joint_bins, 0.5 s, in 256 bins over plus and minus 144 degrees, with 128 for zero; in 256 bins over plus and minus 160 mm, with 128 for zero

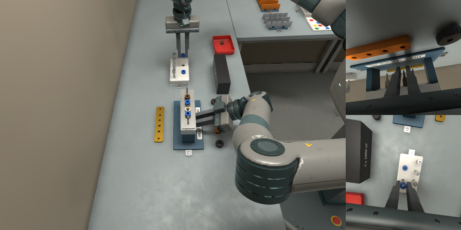R joints 107 49 -106 91 -79 86 -49, 647 -344 93, 0 0 -100, 100 0 0, 19. L joints 96 11 -119 124 22 -89 120, 632 -22 30, 86 -12 -50, 14 99 0, 16. Torso joints 551. Base. Camera 647 477 729, 5 -61 -79, -100 -1 -5

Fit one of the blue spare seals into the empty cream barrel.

132 121 131 127 133 132 135 0 128 128 128 128 128 128 128 31 128 128 128 128
